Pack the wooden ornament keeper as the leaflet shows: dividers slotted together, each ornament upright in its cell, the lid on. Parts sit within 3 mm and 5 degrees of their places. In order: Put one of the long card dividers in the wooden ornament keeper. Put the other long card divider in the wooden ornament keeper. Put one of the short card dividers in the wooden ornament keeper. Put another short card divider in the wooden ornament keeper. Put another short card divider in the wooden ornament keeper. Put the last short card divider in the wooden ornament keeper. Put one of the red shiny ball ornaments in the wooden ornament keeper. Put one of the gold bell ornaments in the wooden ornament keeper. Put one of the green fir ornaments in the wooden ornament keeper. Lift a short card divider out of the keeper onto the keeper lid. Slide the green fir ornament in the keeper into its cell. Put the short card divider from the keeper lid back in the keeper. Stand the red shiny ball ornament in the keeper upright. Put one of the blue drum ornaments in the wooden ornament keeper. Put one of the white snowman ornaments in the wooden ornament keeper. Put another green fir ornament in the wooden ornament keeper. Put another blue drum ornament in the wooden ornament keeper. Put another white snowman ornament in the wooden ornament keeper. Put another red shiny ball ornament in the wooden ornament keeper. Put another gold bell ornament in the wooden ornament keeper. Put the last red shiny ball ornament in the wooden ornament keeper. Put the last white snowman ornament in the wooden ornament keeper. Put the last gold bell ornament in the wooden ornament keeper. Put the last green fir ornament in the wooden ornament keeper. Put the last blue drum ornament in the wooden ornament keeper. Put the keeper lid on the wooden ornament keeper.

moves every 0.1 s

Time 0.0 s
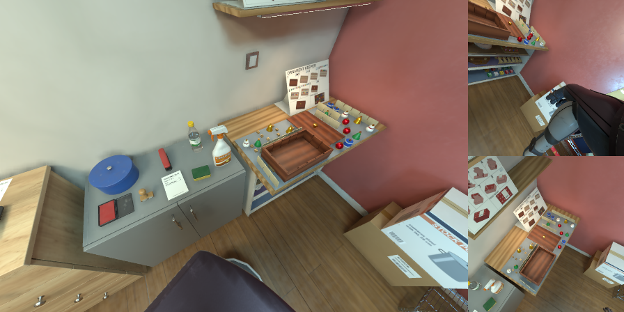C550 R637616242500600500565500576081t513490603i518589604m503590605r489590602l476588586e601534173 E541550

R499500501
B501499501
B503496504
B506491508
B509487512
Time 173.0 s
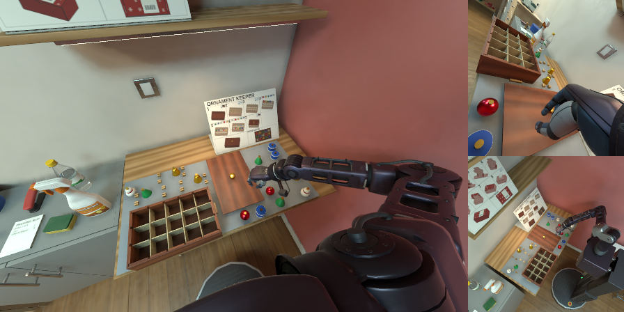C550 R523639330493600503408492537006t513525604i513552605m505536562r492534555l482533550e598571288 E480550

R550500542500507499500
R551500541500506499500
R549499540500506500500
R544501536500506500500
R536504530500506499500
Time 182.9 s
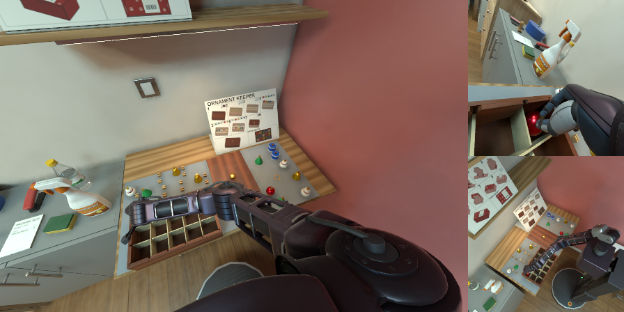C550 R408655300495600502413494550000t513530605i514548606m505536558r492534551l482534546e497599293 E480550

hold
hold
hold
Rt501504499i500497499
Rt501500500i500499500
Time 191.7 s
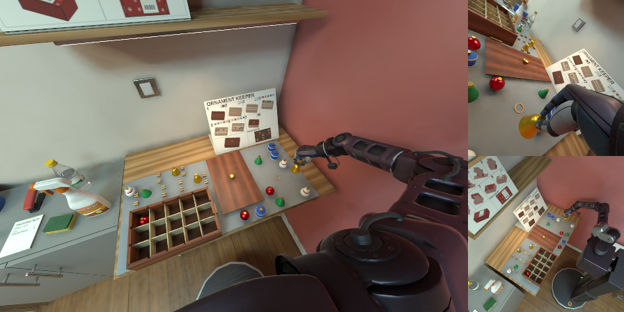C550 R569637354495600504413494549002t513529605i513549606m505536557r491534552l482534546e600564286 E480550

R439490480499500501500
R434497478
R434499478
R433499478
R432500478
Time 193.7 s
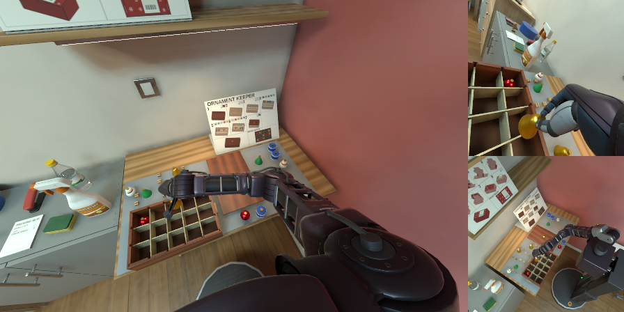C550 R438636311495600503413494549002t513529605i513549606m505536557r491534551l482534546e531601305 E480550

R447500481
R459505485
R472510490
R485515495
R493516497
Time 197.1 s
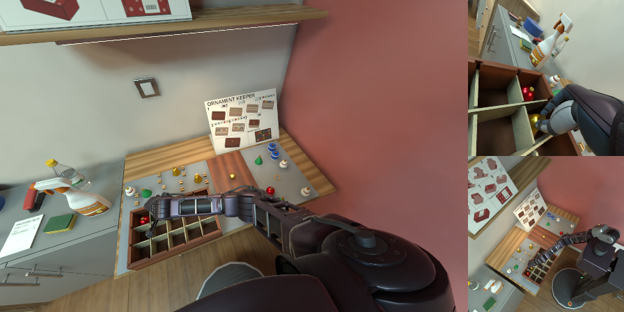C550 R423656305494600504414492550003t513528605i513550606m505536557r491534551l482534546e513607294 E480550

Rt500494499i499506499m500500501r500500501l500500501
Rt500496499i500504499m500500502r500500502
Rt500499500i500501500m500499503r500499502l500500501
Rt500501500r500499502l500500501
Rm500500502r500500502l500500501
Rl500500501
Rr500500501l500500501
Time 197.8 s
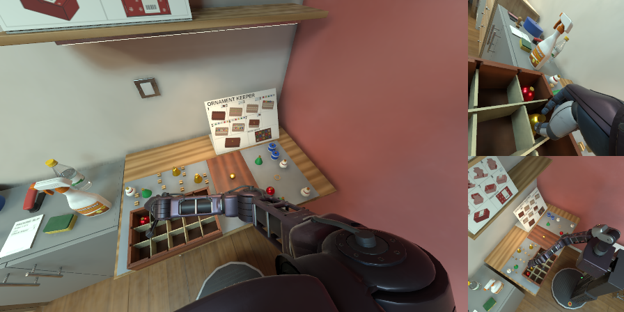C550 R423656305494600504414492550009t513524605i513554606m506536561r492533555l482534549e513607294 E480550

Rm500501501r500500501
hold
R499499499
R500491500
R502481501e503492510
R510471507
R520467513
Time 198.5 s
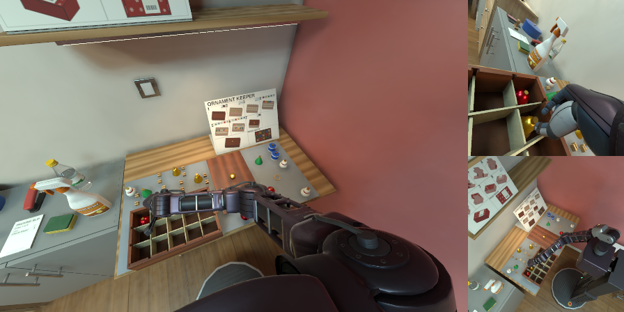C550 R424650307494600505414492550009t513524605i513554606m506537562r492534555l482534549e515605297 E480550

R535475523500502500500
R546488530500505499500
R553496535500506499500
R555499537500506500500e552491512
R555500537499505500500
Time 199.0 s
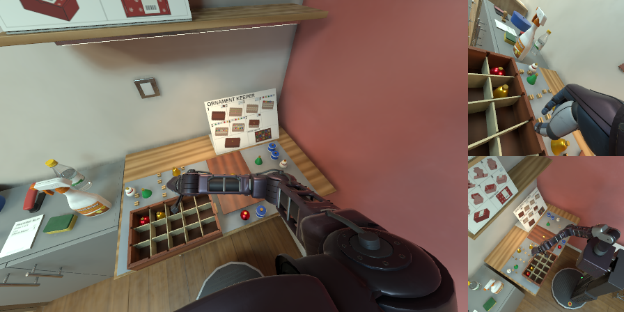C550 R444643320494600505417492555009t513524605i513554606m506537562r492534555l482534549e536602305 E480550

R555500537499505500500
R556500537500505499500
R555500536500505499500
R555500537500505499500
R555500537500505500500e540478500
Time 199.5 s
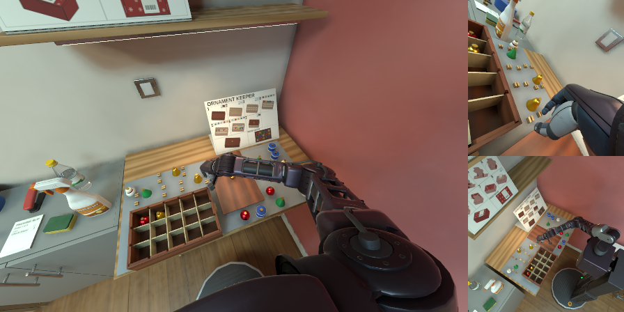C550 R475643341495600505423493563009t513524605i513554606m506537562r492534555l482534549e560594306 E480550

R555500537500505500500
R556500537500505500500
R556499538500505500500
R554499537500505500500
R555500537500505499500
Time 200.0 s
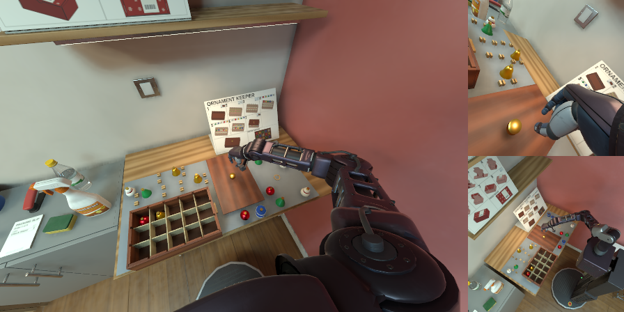C550 R503643360495600505428493569009t513524605i513554606m506537562r492534555l482534549e575583305 E480550

R555500536500505499500
R554499536500505500500
R550500534500505500500
R541503528501504500500
R531508520501503500500
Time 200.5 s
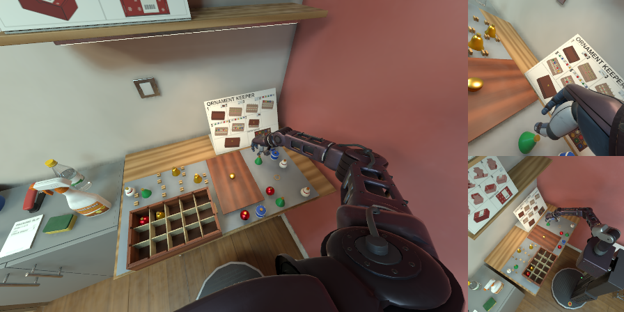C550 R529643378495600505434493575009t513524605i513554606m506537562r492534555l482534549e578578305 E480550

R518513511
R508516505500501499500
R502511501
hold
hold
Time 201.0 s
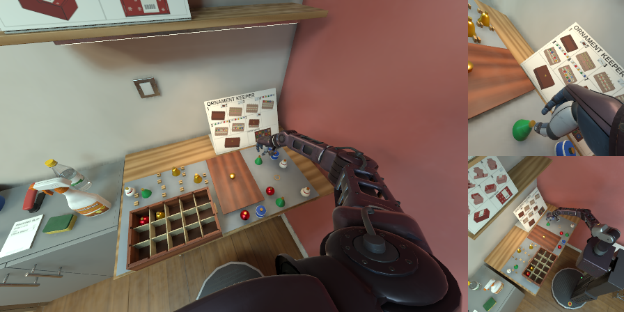C550 R534649381496600505435493576009t513524605i513554606m506537562r492534555l482534549e575582305 E480550

hold
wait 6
R498499499
hold
hold
hold
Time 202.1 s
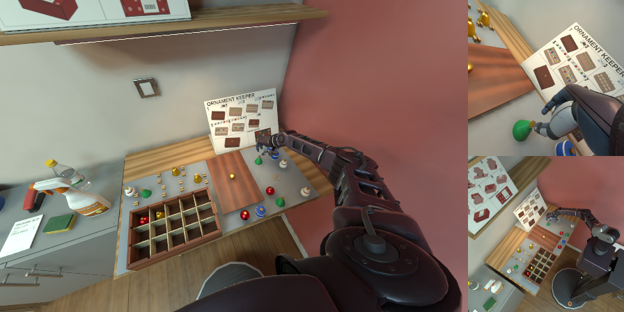C550 R534649381496600505435493576009t513524605i513554606m506537562r492534555l482534549e575582305 E480550

R500506499
R500514500
R499517500
R499515501
R499513500
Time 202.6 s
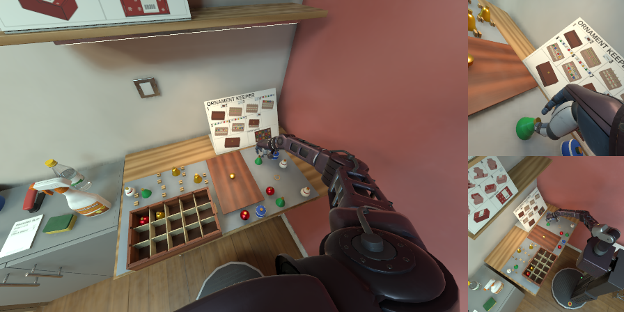C550 R534654381496600505435493576009t513524605i513554606m506537562r492534555l482534549e571585305 E480550

R499511499
R499506498
hold
hold
hold
R499499499t500506500i501493500l501499501
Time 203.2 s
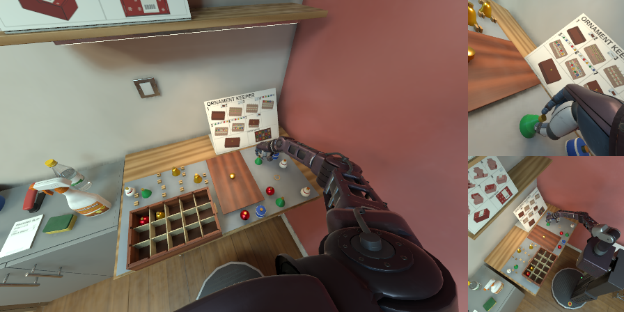C550 R534658381496600505435493576009t513524605i513554606m506537562r492534555l482534549e569587305 E480550

hold
Rt500506500i501492500
Rt500502499i500496499
Rt500505498i501493497m500500499r500500499l500500499
Rm500500497r500500498l500500498
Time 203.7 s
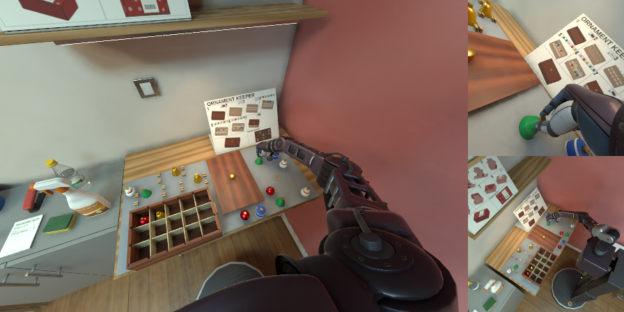C550 R534658382496600505435493576003t513527605i514548607m506537562r492534555l482533550e569587305 E480550

Rt500507498r500500497
Rt501506498i500496498m500500497l500500498
hold
hold
Rt501505499i501494499r500501499l500501499
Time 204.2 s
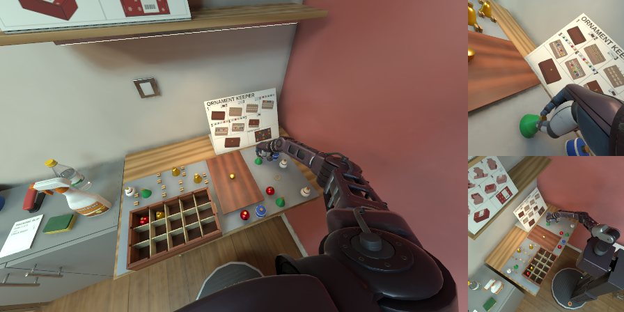C550 R534658382496600505435493576002t513528604i513548606m506537558r492533552l482533547e569587305 E480550

R499497499
R499490499
R499479499e512486501
R498465498e519477501
R494456494e523473499
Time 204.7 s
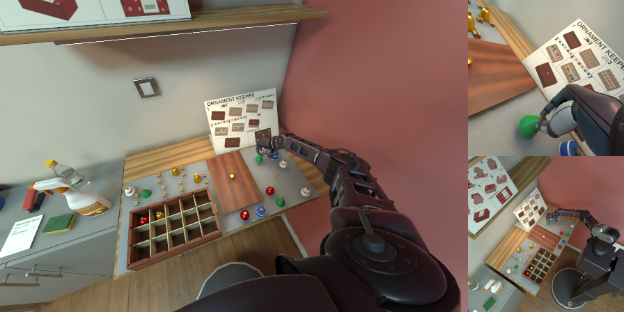C550 R534653382496600505435493576002t513528605i513548606m506537558r492534552l482534546e574582306 E480550

R484457486500499501500e521475498
R472464478e516481498
R459477469500498500500
R450489463499497500500
R446496460499497500500
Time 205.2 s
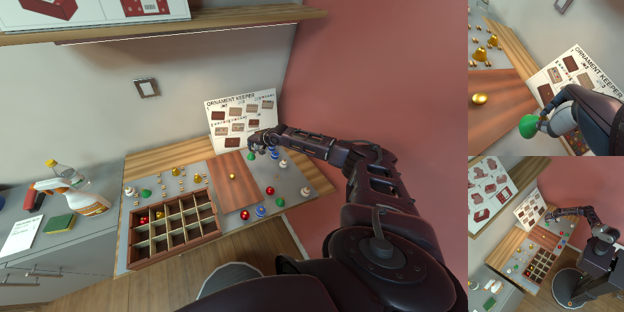C550 R521636372496600506434493575002t513528605i513548606m506537558r492534552l482534546e580575305 E480550

R444499459500497501500
R444499459500497501500
R444500459500497500500
R445499460500497500500
R445500459500497500500
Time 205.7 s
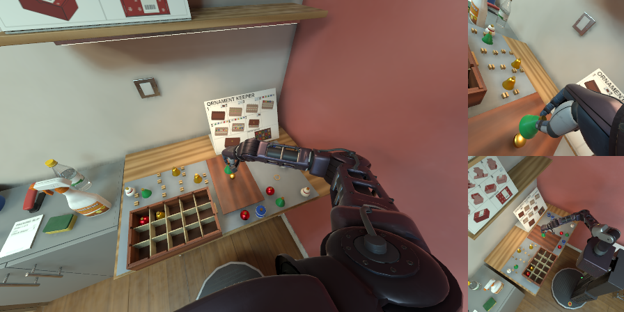C550 R491636350495600505430493571002t513528605i513548606m506537558r492534552l482534546e571584307 E480550

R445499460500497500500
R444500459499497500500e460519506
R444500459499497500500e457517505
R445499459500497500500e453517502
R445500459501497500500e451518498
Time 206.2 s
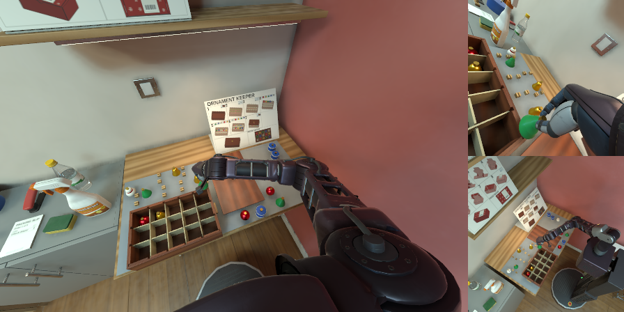C550 R463636330495600505426493567002t513528605i513548606m506537558r492534552l482534546e551594309 E480550

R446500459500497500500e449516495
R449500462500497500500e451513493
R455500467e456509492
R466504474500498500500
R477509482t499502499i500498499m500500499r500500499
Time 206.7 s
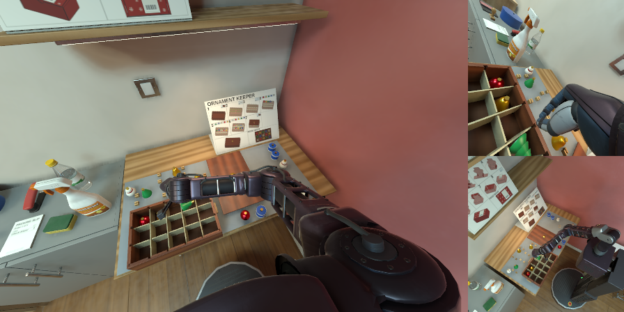C550 R440636313495600504424493564000t514532604i514543605m506537558r492534552l482534546e528600306 E480550

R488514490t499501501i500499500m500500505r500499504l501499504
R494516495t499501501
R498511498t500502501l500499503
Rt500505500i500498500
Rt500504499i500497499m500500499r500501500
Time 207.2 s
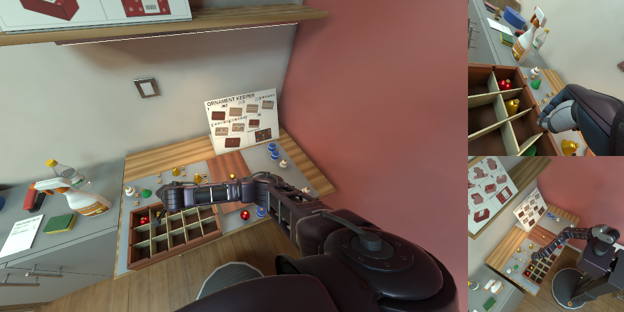C550 R437642311495600504423493564000t513533605i514544606m506537563r492533555l482533550e525603303 E480550

R500500499t500505498i501494498m500500497r500501498l500500498
Rt500505498r500500497l501500498
Ri501494498m500500497r500500497l501500498
Ri501496499
Rt500497501i500506502m499499506
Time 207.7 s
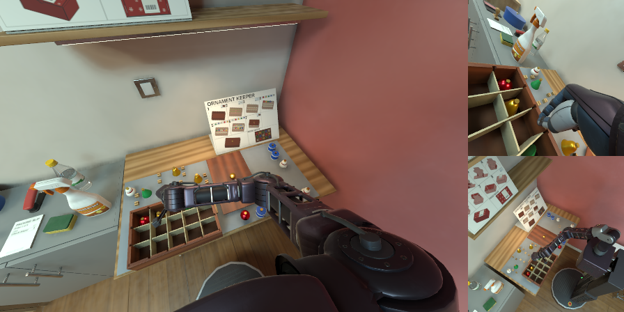C550 R437642311495600504423493564000t512534604i514544606m506537559r492534552l483533548e525603303 E480550

Rt500481503i500522503m499506526r500500501
Rt498464500i503534501m499527541r500500502l500500501
Rt501468499i505536497m501548536
Rt501473496i505524496m502541519r500500502l500500502
Rm500523504
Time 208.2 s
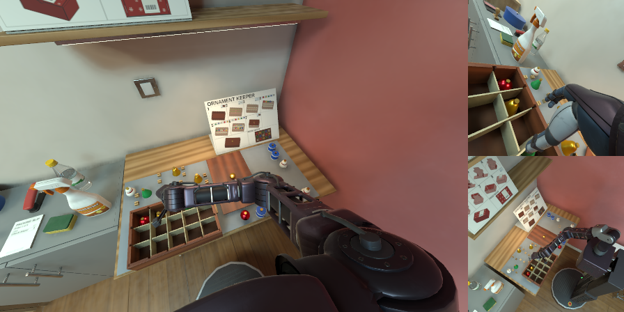C550 R437642311495600504423493564076t513495604i519586605m506580606r492534555l482533549e525603303 E480550

Rm500512500
Ri501502500
Rt500502501i500499501m500498500
R502500497500493500500t500516501i500485501m500489500
R506501493500484501500i500487501m500489500
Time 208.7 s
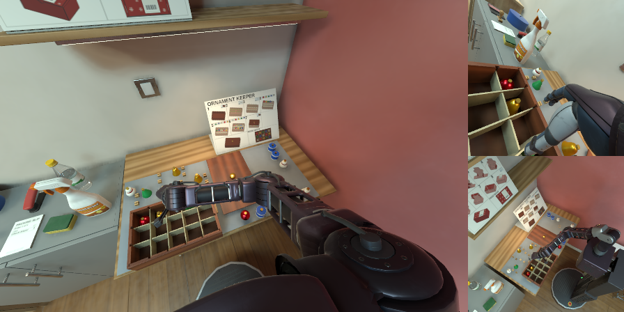C550 R438642310494600504419493559067t513500605i520578606m505580605r492534555l482533550e526602303 E480550

R510502490501476502500i500491499m500488500
R513502488501471502500t500510500i500492500m500488500
R514502487500469502500t500514500i500489500m500488500
R513502487500468502500t500514500i500489500m500488500
R513503487500468502500t500511500i500488500m500488500e514472520
